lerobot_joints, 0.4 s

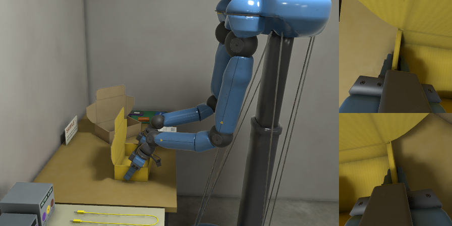R joints -15 -3 82 -14 -51 19, 505 -143 26, 52 -5 -85, 1 -100 7, 15. L joints -24 -1 80 -19 -53 30, 503 92 27, 52 6 -85, -1 -100 -8, 23. Torso joints 789. Base. Camera 263 1313 798, 4 -94 -34, -100 -6 4
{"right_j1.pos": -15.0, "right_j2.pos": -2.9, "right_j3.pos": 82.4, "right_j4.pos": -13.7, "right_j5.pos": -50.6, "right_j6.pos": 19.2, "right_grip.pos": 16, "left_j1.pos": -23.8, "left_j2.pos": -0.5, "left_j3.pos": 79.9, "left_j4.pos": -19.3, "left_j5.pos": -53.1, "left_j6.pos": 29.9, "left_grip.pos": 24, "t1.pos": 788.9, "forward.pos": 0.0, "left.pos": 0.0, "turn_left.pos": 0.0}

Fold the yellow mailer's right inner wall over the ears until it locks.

{"right_j1.pos": -16.4, "right_j2.pos": -2.6, "right_j3.pos": 77.7, "right_j4.pos": -18.7, "right_j5.pos": -45.6, "right_j6.pos": 24.4, "right_grip.pos": 24, "left_j1.pos": -24.1, "left_j2.pos": -0.2, "left_j3.pos": 78.6, "left_j4.pos": -20.7, "left_j5.pos": -52.1, "left_j6.pos": 31.6, "left_grip.pos": 24, "t1.pos": 786.8, "forward.pos": 0.3, "left.pos": -0.1, "turn_left.pos": 0.0}
